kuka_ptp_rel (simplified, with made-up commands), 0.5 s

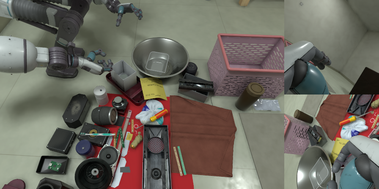R joints -15 41 5 130 48 -8 90, 410 -254 323, 45 86 -23, 63 -49 -60, 9, tips 24 37 133, 26 79 135, 8 54 93. L joints 19 36 -22 114 -18 28 100, 488 55 348, 13 -98 -16, -91 -5 -40, 119, tips 21 13 152, 30 -130 154, 6 -130 154. Torso joints 50. Camera 631 -953 992, -3 57 -82, 100 6 0

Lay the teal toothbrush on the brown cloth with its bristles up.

R: PTP_REL {A1 2.16, A2 5.69, A3 1.11, A4 -4.70, A5 -25.02, A6 -25.45, A7 25.99}
R: GRIP(9.4)
L: PTP_REL {A1 0.01, A2 -0.02, A3 -0.01, A4 -0.05, A5 0.00, A6 0.04, A7 -0.01}
